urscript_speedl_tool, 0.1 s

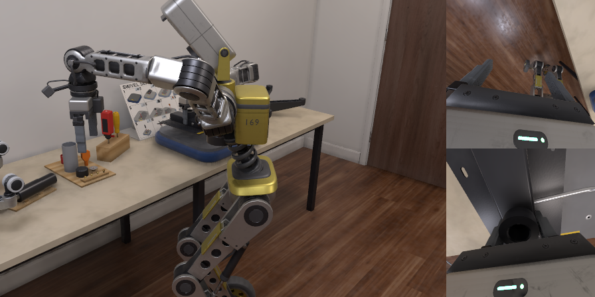R -139 717 2105, 0 100 -1, 67 1 74, 58. L -341 441 1123, 0 100 0, -3 0 100, 110. Base. Camera 1528, 1 38 93, 100 -2 0

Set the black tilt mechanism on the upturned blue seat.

speedl(in_tool([0.042, 0.231, -0.024, -0.05, 0.03, -0.04]), a=5) # right
rq_move(144) # right
speedl(in_tool([0.000, 0.000, 0.000, 0.00, 0.00, 0.00]), a=5) # left
rq_move(0) # left
set_base([0.000, 0.000, 0.00])
